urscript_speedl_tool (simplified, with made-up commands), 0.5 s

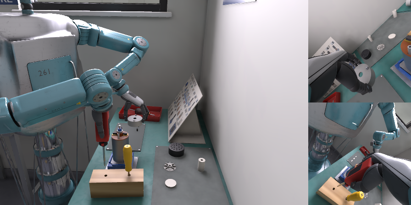R -166 364 645, 0 100 6, -5 -6 100, 36, tips 15 20 124, 24 70 125, 7 71 125. L -81 465 926, 0 100 0, -100 0 5, 64, tips 15 -4 125, 24 -82 125, 6 -83 125. Base. Camera 619, 1 38 93, 100 -1 0

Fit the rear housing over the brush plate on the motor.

right: speedl(in_tool([0.000, 0.000, 0.000, 0.00, 0.00, 0.00]), a=5)
right: rq_move(198)
right: set_thumb([0.003, 0.000, 0.000])
right: set_index([0.000, 0.000, 0.000])
right: set_middle([0.000, 0.000, 0.000])
left: speedl(in_tool([0.161, 0.023, -0.147, 0.00, 0.00, 0.00]), a=5)
left: rq_move(125)
left: set_thumb([0.000, 0.000, 0.000])
left: set_index([0.000, 0.000, 0.000])
left: set_middle([0.000, 0.000, 0.000])
set_base([0.000, 0.000, 0.000])
